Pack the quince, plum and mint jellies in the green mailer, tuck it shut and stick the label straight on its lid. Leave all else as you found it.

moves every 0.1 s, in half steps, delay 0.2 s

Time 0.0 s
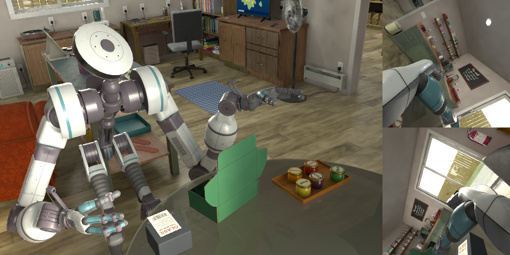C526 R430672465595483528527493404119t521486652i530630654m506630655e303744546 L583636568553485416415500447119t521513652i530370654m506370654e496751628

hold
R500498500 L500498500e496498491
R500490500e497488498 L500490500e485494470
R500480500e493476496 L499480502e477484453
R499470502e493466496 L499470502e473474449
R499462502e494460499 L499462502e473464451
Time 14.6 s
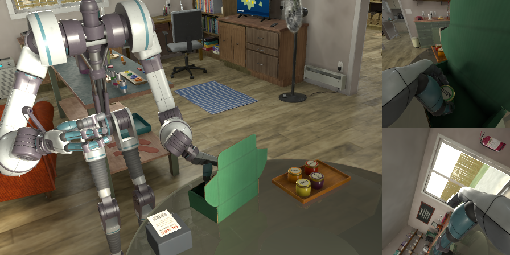C526 R430603465594483528527493404119t521486652i530630654m506630655e301669549 L514710535522587455411500455053t521479653i530407655m505406655e461690657

L551426547t500507500i500492500e540490522
L572450559m501496500e544488540
L590472564500498500500e546484548
L597488560498496499500e542484551
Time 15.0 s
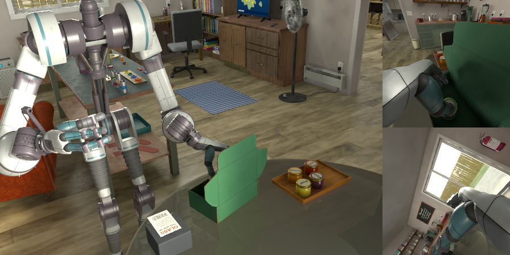C526 R430603465594483528527493404119t521486652i530630654m506630655e301669549 L521696541522587455411500455067t521485653i530399655m505398655e468688661

L600498555493492496500e533486546
L601506554491486492500e522490541
L601512549487480490500e511492532
L603512543485476486500e504494521
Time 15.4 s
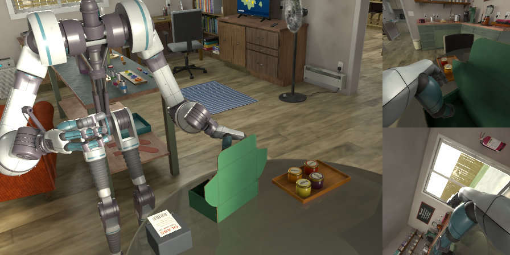C526 R430604465594483528527493404119t521486652i530630654m506630655e301669549 L541694553524585454412499452068t521486653i530398655m506398655e475685671

L602518540483474485500e502496513
L603520539485474486500e502500504
L602516529486478489500e510498495
L595514520489484491500e519494488
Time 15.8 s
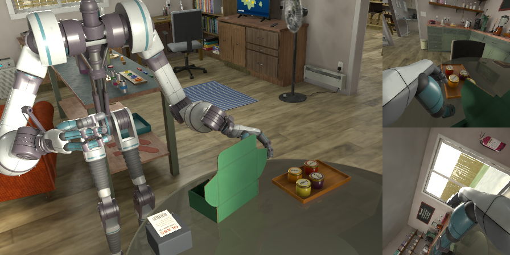C526 R430603465594483528527493404119t521486652i530630654m506630655e301669549 L559696561537579451420500440068t521487653i530398655m506398655e475684674

L578510510494490494500e524492487
L558504505
L532500498
hold
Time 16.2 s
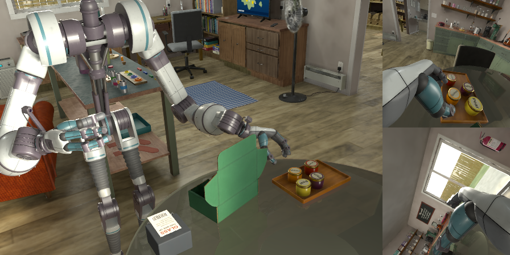C526 R430603465594483528527493404119t521486652i530630654m506630655e301669549 L579698565547573450427500432068t521487653i530398655m506398655e479683672

hold
hold
hold
L521520485
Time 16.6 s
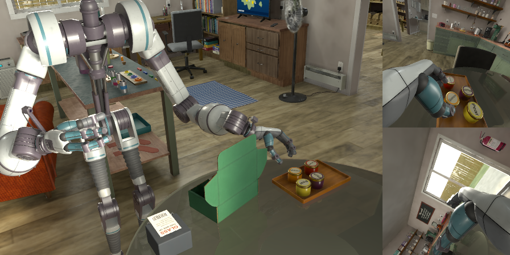C526 R430603465594483528527493404119t521486652i530630654m506630655e301669549 L583698565547572450427500431068t521487653i530398655m506398655e481683671

L540540473
L544558470e516496465
L531562476e510498476
L518554485e503500483
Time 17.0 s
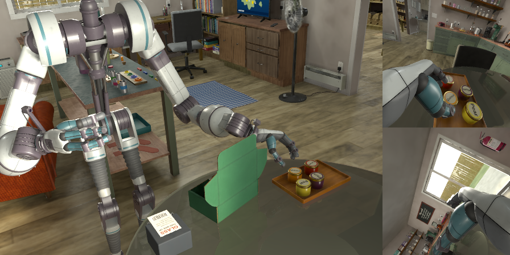C526 R430603465594483528527493404119t521486652i530630654m506630655e301669549 L588703562547573450428500431069t521487653i530398655m506398655e483682666

L510540492498500499500e497502489
L505520496e499500495
hold
hold
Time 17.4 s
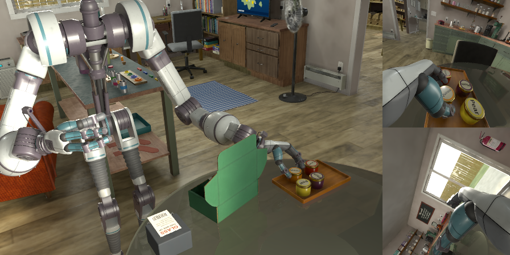C526 R430603465594483528527493404119t521486652i530630654m506630655e301669549 L591713559548572450427500431069t521487653i530398655m506398655e483682664

hold
Lt500496500i500502500m500502500
Lt500493500i500505500m500506500
Lt500490500i500509500m500509500
Lt500489500i500510500m500510500
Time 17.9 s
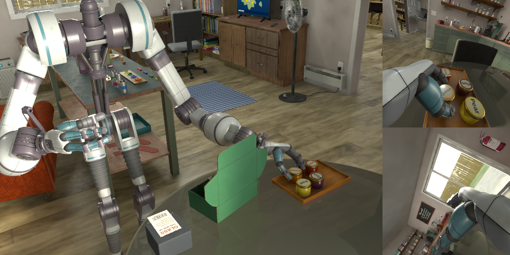C526 R430603465594483528527493404119t521486652i530630654m506630655e301669549 L591713559548572450428500431068t521486653i530398655m506398655e483682664

Lt500491500i500510500m500505500
Lt500501500i500501500m500501499
Lt501490499i500506499m500504499
Lt502477496i500514497m500508498
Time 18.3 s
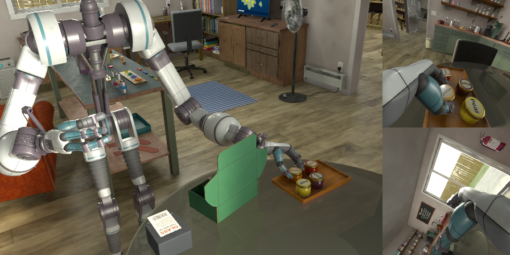C526 R430603465594483528527493404119t521486652i530630654m506630655e301669549 L591713559548572450428500431052t521479653i530407655m506406655e483682664

Lt503468492i500519495m500511497
L500488500
L497470501t502468492i499521495m500513497
L483444506500506500500
L462426512500512500500e503496546
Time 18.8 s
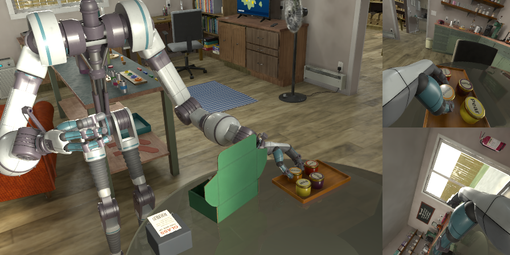C526 R430603465594483528527493404119t521486652i530630654m506630655e301669549 L591712559548572450427500431049t522477653i530407654m506407654e483682664

L437424520500522500500e498494573
L416432519500528500500e493490589
L401446513500534500500e486490590
L394456502500534500500e485488582
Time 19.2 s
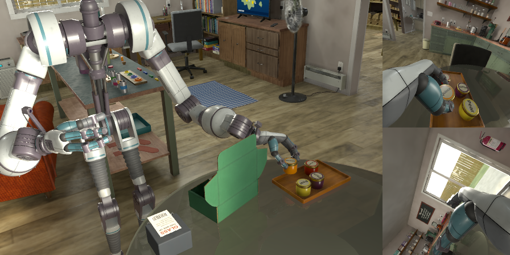C526 R430603465594483528527493404119t521486652i530630654m506630655e301669549 L582699561542572445421500439049t521477653i529408654m505407655e483681676

L389474491500534500500e484490570
L389478480500534500500e487490557
L389490471500534500500e489492545
L390496462499534502500e495492532
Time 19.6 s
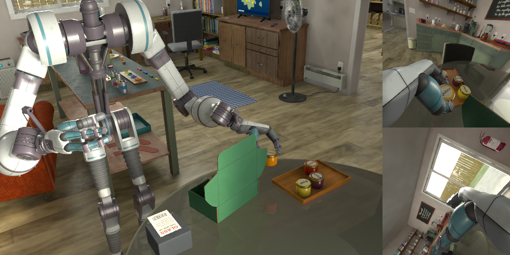C526 R430603465594483528527493404119t521486652i530630654m506630655e301669549 L561691561529572437409500458049t521477653i529408654m505407655e480679690

L394504455499534502500e497494521
L396506447499534502500e501496510
L401512440500534500500e505498499
L405514433500536500500e511500490
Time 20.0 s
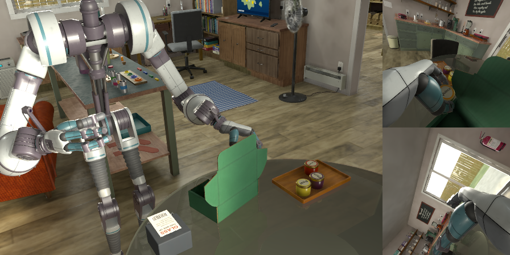C526 R430603465594483528527493404119t521486652i530630654m506630655e301669549 L538690553514572432402500479049t521477653i529408654m505407655e479678694

L412514426499536502500e516500477
L417514420499536502500e522500467
L429510416499534502500e533498457
L441508416499534502500e539498451
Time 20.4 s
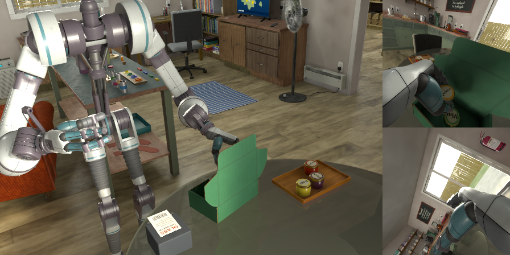C526 R430603465594483528527493404119t521486652i530630654m506630655e301669549 L519693539498572431400500503049t521477653i529408654m505407655e481679689

L458504426499528502500e538496453
L473500444500522500500e532494463
L486498468e520494479
Le509496493
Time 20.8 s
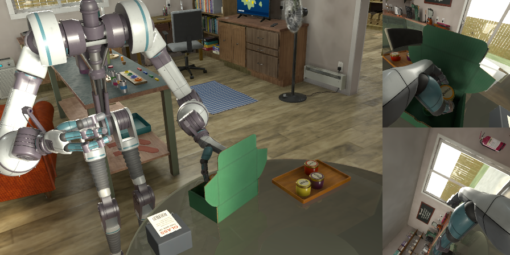C526 R430604465594483528527493404119t521486652i530630654m506630655e301669549 L507695524484572433403499523049t521477653i529408654m505407655e488678680

L500500500499502502500
hold
hold
Lt501468492m501512497
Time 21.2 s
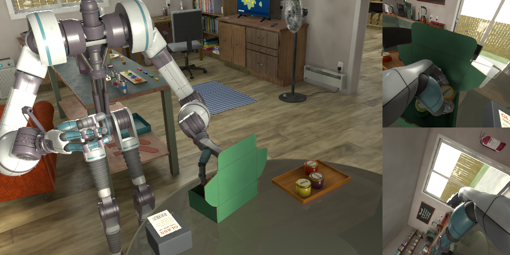C526 R430603465594483528527493404119t521486652i530630654m506630655e301669549 L506694522481572434404499527049t521477653i529408654m505407655e489677679

L500512500
L500536500
L502560501
L502570501
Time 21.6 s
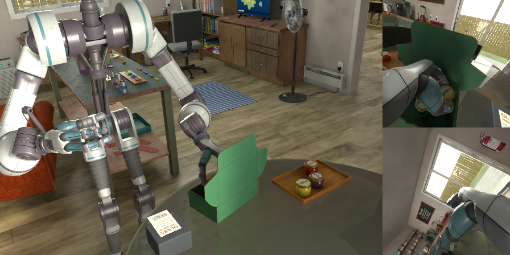C526 R430603465594483528527493404119t521486652i530630654m506630655e301669549 L506697521481572434404499527049t520477653i529408654m505407655e488678679

L500564500e480510506
L498552499e485508502
L500538500e489504503
L500528500e490504501
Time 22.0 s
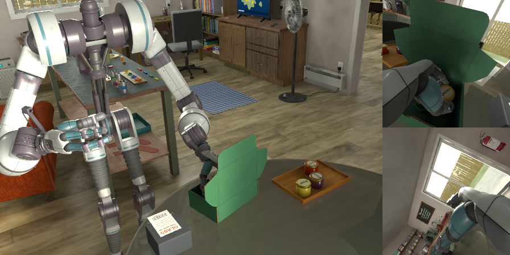C526 R430603465594483528527493404119t521486652i530630654m506630655e301669549 L506710521480572434404499527049t520477653i529408654m506407655e484680680

L499518502e493502500
L499510502e495502501
Le497500501
hold
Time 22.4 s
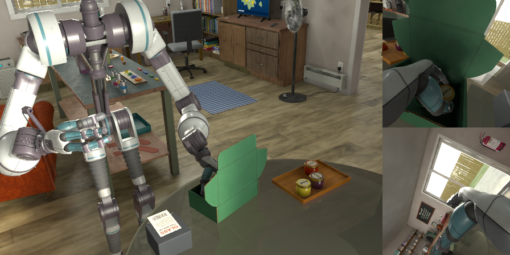C526 R430603465594483528527493404119t521486652i530630654m506630655e301669549 L506714521481572433404499527049t521477653i529408654m506407655e483680680

hold
Lt501476495i500516497m501509498
L500500500t500492499i500505499m500503499
Lt500501500i500499500m499500500
L500494500m500499500
L500474500
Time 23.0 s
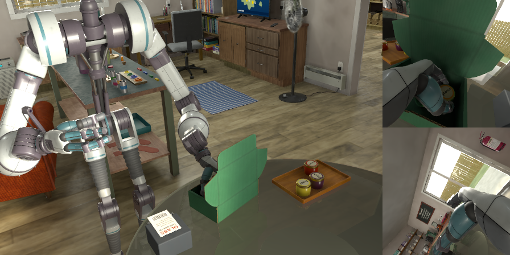C526 R430603465594483528527493404119t521486652i530630654m506630655e301669549 L507714521481572434404499527052t521478653i530407654m505406655e483680680

L501450503t500500499i500499500m500499500e519492504
L508428521498498499500t500502500i500497500m500497500e528484519
L521424547t500507500i500493500m500493500
L538436572500496500500t500508500i500492500m500493499
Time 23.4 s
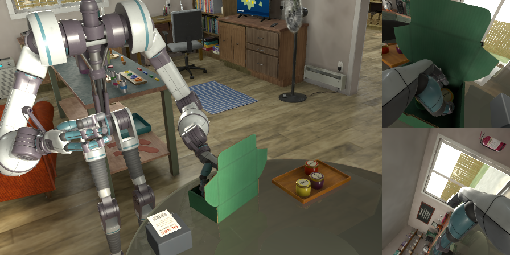C526 R430603465594483528527493404119t521486652i530630654m506630655e301669549 L507706523481572433404500527054t521479653i529405654m505404655e485679681

L555454587500496500500t501505500i500495500m500495500e538454581
L569474591500494500500e539446586
L579480585e543440584
L588486579500496500500e541440576
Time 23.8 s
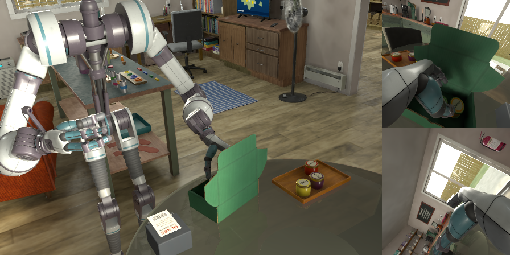C526 R430603465594483528527493404119t521486652i530630654m506630655e301669549 L515696537483572433403500524068t521486653i530398654m505398654e490673692

L593492575500496500500e538438569
L595496571500494500500e536438561
L598498566500494500500e535438554
L600504563e534442544
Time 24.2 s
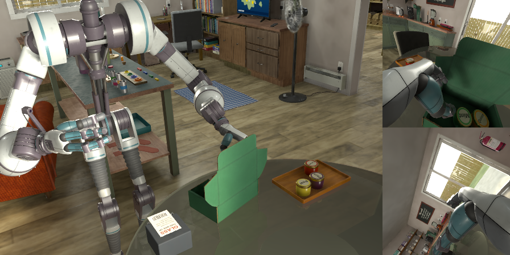C526 R430603465594483528527493404119t521486652i530630654m506630655e301669549 L535693554485572432402500521069t521487653i530398654m505397655e501658711

L606502557501496498500e534444537
L606504552501494498500e535444528
L609506547500494500500
L611506541500496500500
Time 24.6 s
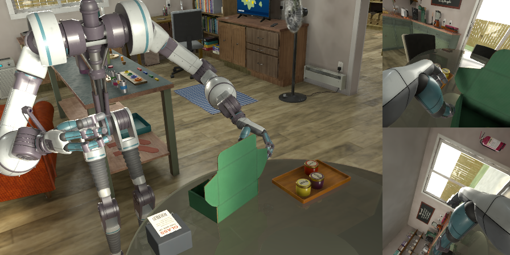C526 R430603465594483528527493404119t521486652i530630654m506630655e301669549 L556694566487572432402500518069t521487653i530398654m505397655e508646719

L614510536
L617508523e552450487
L618510510e559450472
L615512492e561460453
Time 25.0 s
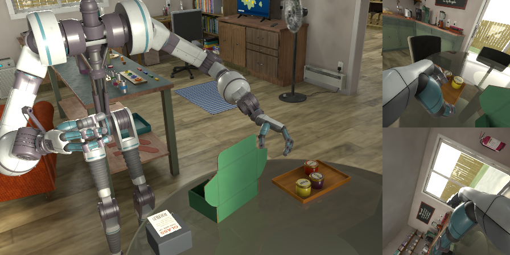C526 R430603465594483528527493404119t521486652i530630654m506630655e301669549 L579695572488572431401499516069t521487653i530398654m505397655e517635719

L612508474
L601508453e536514421
L582506437e513552412
L555504435
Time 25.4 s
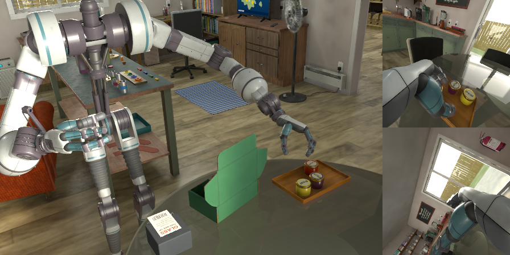C526 R430603465594483528527493404119t521486652i530630654m506630655e301669549 L602697568488572432401499516069t521487653i530398654m505397655e529629707

L535504446501498498500
L517500468
L504502486
hold
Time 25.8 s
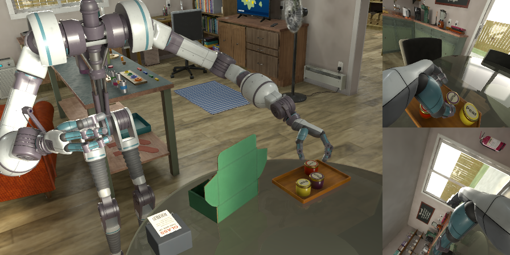C526 R430603465594483528527493404119t521486652i530630654m506630655e301669549 L610698558488572432401499516069t521487653i530398654m505397655e530635696

hold
hold
hold
L503522476
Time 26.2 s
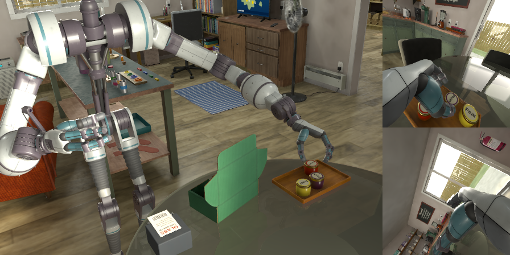C526 R430603465594483528527493404119t521486652i530630654m506630655e301669549 L610698557489572432401500516069t521487653i530398654m505397655e530637694

L505542454
L501562447
L503562460
L500556477
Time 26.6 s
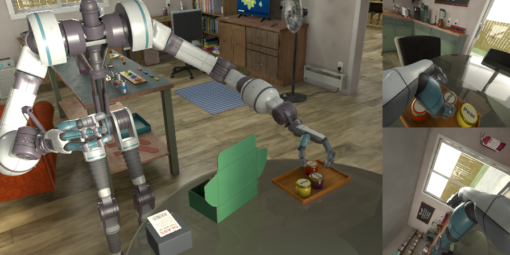C526 R430603465594483528527493404119t521486652i530630654m506630655e301669549 L611705551489572432401500516069t521487653i530398654m505397655e529642686

L498540487
L498520496
hold
hold
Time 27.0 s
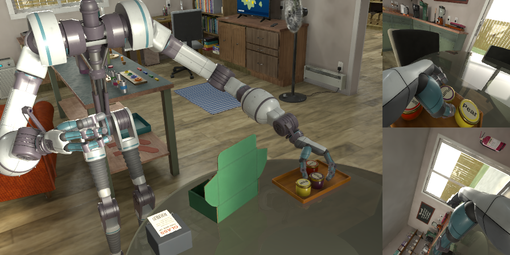C526 R430603465594483528527493404119t521486652i530630654m506630655e301669549 L611714547489572432401500516069t521487653i530398654m505397655e527647680

L500502500
hold
Lt500494500i500504500m500504499
Lt500491500i500507500m500507499
Lt500488500i500510500m500510500
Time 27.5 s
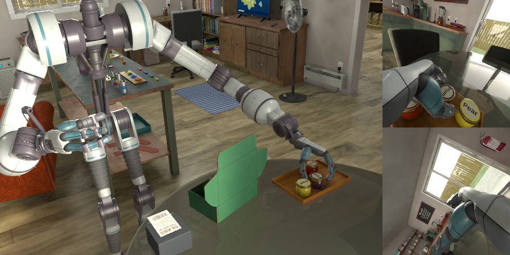C526 R430603465594483528527493404119t521486652i530630654m506630655e301669549 L611714547489572432401500516068t521486653i530398654m505397655e527647680

Lt500489500i500511500m500511500
Lt500499500i500501500m501500500
Lt501488498i500507499m500501499
Lt502475495i500513497m500505498
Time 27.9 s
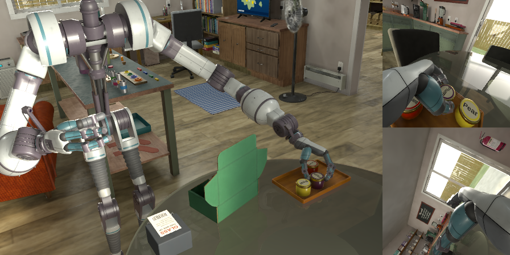C526 R430603465594483528527493404119t521486652i530630654m506630655e301669549 L611714547489572432401500516051t522478653i530407655m505406655e527647680

Lt502470493i500518496m500509498
L500492500i500518496
L500482500t502469492i500522495m501512497
L494462506500498500500
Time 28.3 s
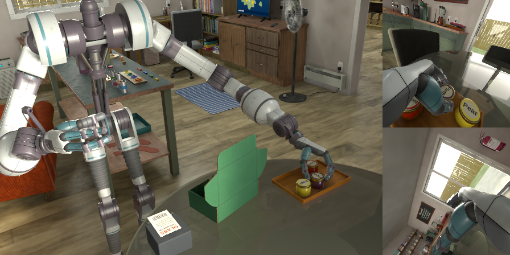C526 R430603465594483528527493404119t521486652i530630654m506630655e301669549 L611714547489572432401500516049t522476653i530407654m506405654e527647680

L485440517500492500500i499521496e492494540
L467432536500484500500e471510560
L449434558500474500500
L429444567500468500500
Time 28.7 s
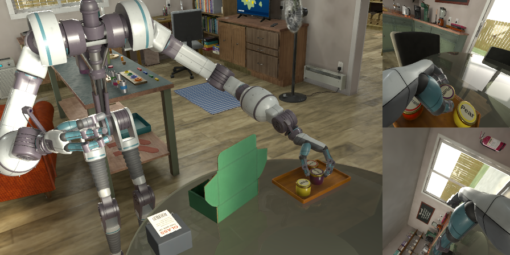C526 R430603465594483528527493404119t521486652i530630654m506630655e301669549 L609705549492572431401500512049t521476653i530407654m506406654e525647687

L418450563500464500500
L407454549500464500500e408566536
L399464535500462500500e409568515
L394470520500462500500e408572489
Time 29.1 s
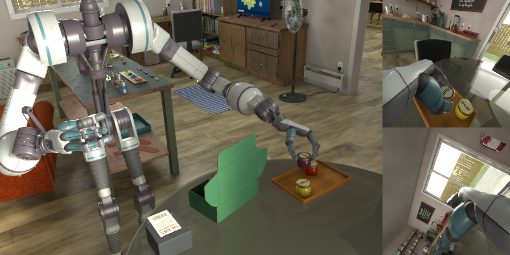C526 R430603465594483528527493404119t521486652i530630654m506630655e301669549 L596694562507572431401500490049t521476653i530407654m506406654e507659699

L389480506499460502500t504469492e405578464
L387486490499462502500e408576443
L385494478502462501500e411572423
L389500464502462501500e414566406
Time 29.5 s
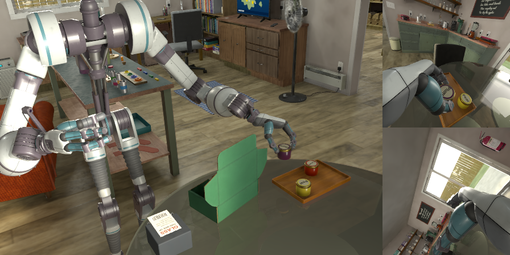C526 R430603465594483528527493404119t521486652i530630654m506630655e301669549 L578688566523572434406500467049t521476653i530407655m506406654e493670697

L393504452500460500500e416558391
L396512444502460501500e420550382
L400516437502462501500e422542374
L408516428502462501500e428530368
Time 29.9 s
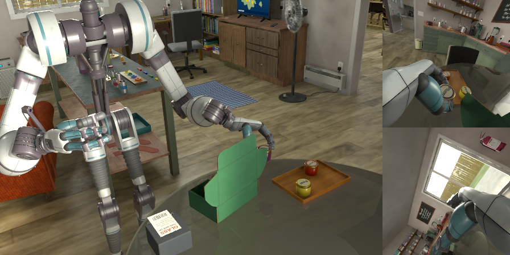C526 R430603465594483528527493404119t521486652i530630654m506630655e301669549 L555688560542572444420500440049t522476653i530407655m506406654e472685675

L416520422502462501500e433520364
L428518417500462500500e441508362
L441522420501464503500e448498369
L456516429500470500500
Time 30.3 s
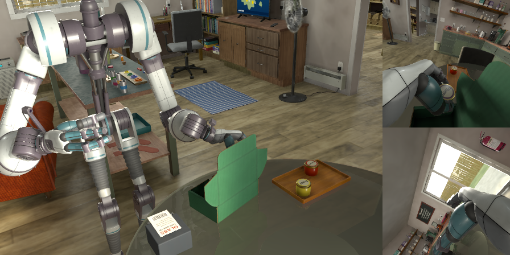C526 R430603465594483528527493404119t521486652i530630654m506630655e301669549 L538691548555572457439500421049t522476653i530407655m506406654e458690649

L471510443500478500500
L483508466502486501500
hold
L498498496
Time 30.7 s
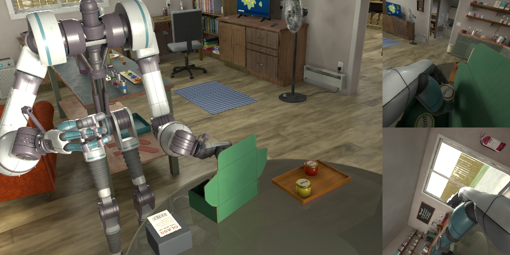C526 R430604465594483528527493404119t521486652i530630654m506630655e301669549 L530694535563572469456500410049t522476653i530407655m506406654e452688630

L500500500
hold
L500504500
L500524500
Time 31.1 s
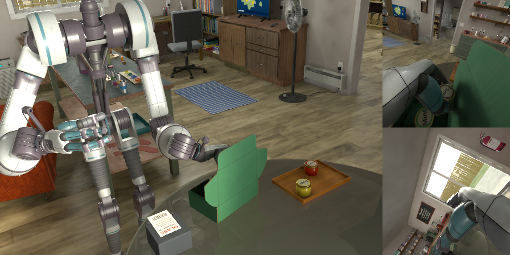C526 R430603465594483528527493404119t521486652i530630654m506630655e301669549 L530694535563572470457500410049t522476653i530407655m506406654e452688629

L499548502
L499566502e492506514
L499568502e494504513
L500558500e497504510
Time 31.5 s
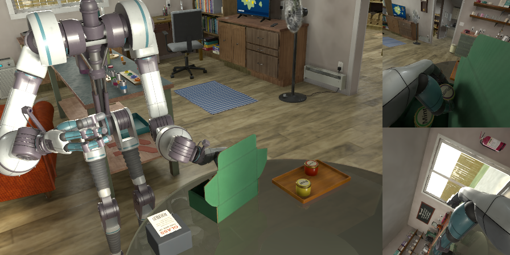C526 R430603465594483528527493404119t521486652i530630654m506630655e301669549 L530701535562572470457500410049t522476653i530407655m506406654e450688631

L500542500e494502506
L500532500e495502504
L499524502e498500503
L497514501
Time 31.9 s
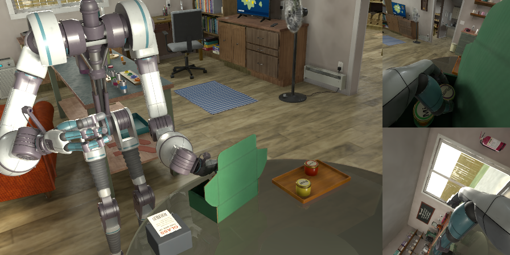C526 R430603465594483528527493404119t521486652i530630654m506630655e301669549 L530712535563572470457501410049t522476653i530407655m506406654e449689632

hold
L500502500
hold
hold
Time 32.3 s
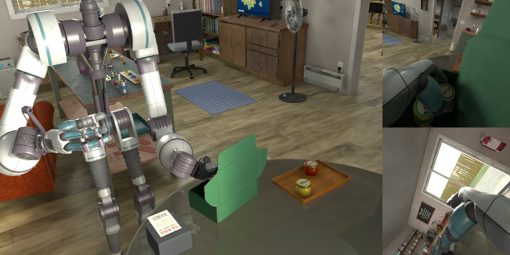C526 R430603465594483528527493404119t521486652i530630654m506630655e301669549 L530714535563572470457501410049t522476653i530407655m506406654e449689633

R523506512491502504500t500503501i500497501m500497500 Lt501484497i500511498m500506499
R548512522481504508500t500506501i500493501m500493500 L500500500t500501500i500501500m500501500
R573518534472504511500t500510501i500490501m500490500 L501498498i500499500m500499500
R581520540469504512500t500511501i500490500m500489500 L501494498
R586522543467504513500t500511500i500491500m500489500 L501478498t500499500i500499500m500499500
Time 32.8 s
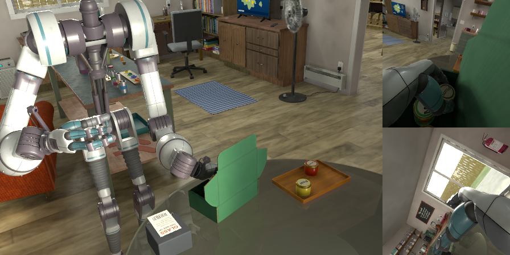C526 R434605467595487528526488404117t521489653i530626655m506627654e303669548 L530714535563572470457501410050t522477653i530407655m506406654e449689633

R588522544467506513500t500510500i500490500m500489500 L500458500t500500499i500499500m500499500
R590522545466506514500t500510500i500490500m500489500 L501442503498508499500t500504500i500495500m500495500
R592522546466506514500t500510500i500490500m500489500 L500438504497516498500t500509500i500492500m500490500e517504529
R592520546466504514500t500511500i500490500m500489500 L501446505495524497500i500494500m500492500
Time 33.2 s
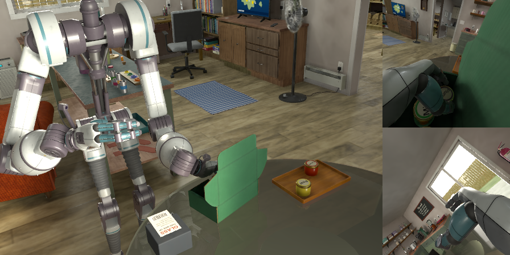C526 R454611476597504525525467409086t522505653i530611655m506611654e316673547 L530708534562572470456500410053t522478653i530405655m506404654e450689633

R593522547467504513500t500510500i500489500m500489500 L501454505494530494500t500505500m500497500
R593524547467504513500t500509500i500489500m500489500 L501466505493534491500m500501500e531506577
R593524547466506514500t500509500i500489500m500494500 L500470504492536486500m500502500e551500589
R592524548466506514500t500509500i500495500m500495500 L499476506493538484500e556494592
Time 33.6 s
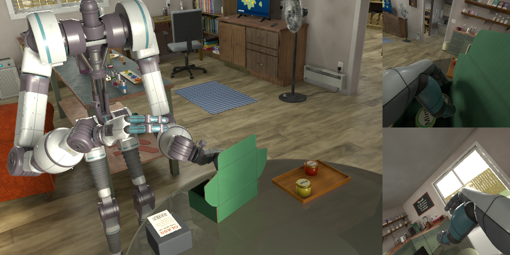C526 R470615483596517520526451417063t522516654i530600655m506599655e326675548 L530699535559570459444499417069t522486653i530398655m506395654e453690640

R593522547466506514500t500500499i500497500m500498500 L498478508493536484500t499500500e552492592
R592522548467504513500t501509498i500491498m500493499 L496478507491536483500
R590524545467504513500t500501500i500499500m500498500 L495478504492536481500
R587524545467506513500t500505500i500497500m500499500 L497480505494538483500
